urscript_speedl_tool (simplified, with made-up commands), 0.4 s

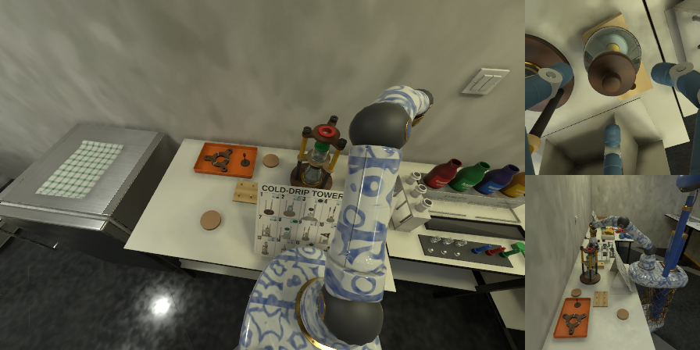R 433 574 497, -1 100 0, 42 0 -91, 79, tips 0 -48 146, 41 24 147, -41 24 146. Base. Head 8 53. Camera 774, 0 80 60, 100 0 0

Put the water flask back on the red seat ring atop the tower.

speedl(in_tool([-0.001, 0.003, 0.078, 0.00, 0.00, 0.00]), a=5)
rq_move(112)
set_thumb([0.000, 0.000, 0.000])
set_index([0.000, 0.000, 0.000])
set_middle([0.000, 0.000, 0.000])
set_base([0.000, 0.000, 0.000])
set_head([0.00, 0.00])
